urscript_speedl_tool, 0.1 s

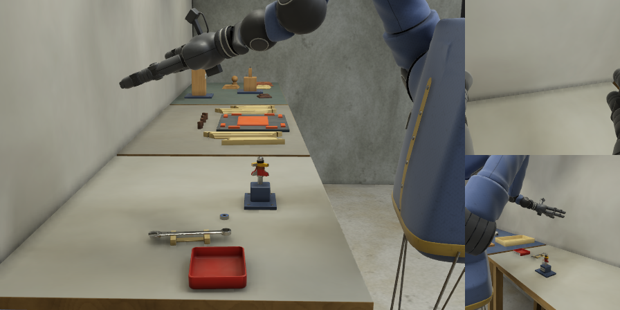R -168 94 1166, -84 32 44, 41 -16 90, 152, tips 0 -92 177, 15 90 178, -15 90 178. Base. Camera 440, 0 23 97, 100 1 0

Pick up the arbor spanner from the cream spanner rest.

speedl(in_tool([0.001, 0.001, 0.005, 0.00, 0.00, 0.00]), a=5)
rq_move(0)
set_thumb([0.000, 0.000, 0.000])
set_index([0.000, 0.000, 0.000])
set_middle([0.000, 0.000, 0.000])
set_base([0.000, 0.000, 0.00])
